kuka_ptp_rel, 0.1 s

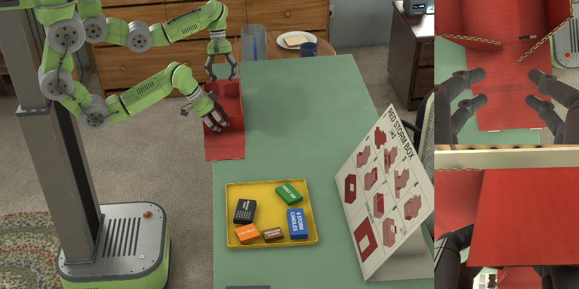R joints -18 -22 40 90 18 -93 -44, 524 -93 28, 54 0 -84, 0 100 0, 0, tips 18 -10 145, 18 6 143, -18 8 144, -18 -7 144. L joints 10 -4 59 52 71 -136 39, 530 192 60, 3 -33 -94, -99 13 -8, 50, tips 18 33 146, 18 -33 147, -18 -33 147, -18 33 147. Torso joints 736. Base. Camera 572 -1769 1172, -4 81 -59, 100 -1 -8

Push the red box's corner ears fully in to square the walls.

L: PTP_REL {A1 -1.69, A2 -0.46, A3 -0.33, A4 -0.02, A5 -0.63, A6 2.11, A7 1.52}
L: GRIP(49.6)
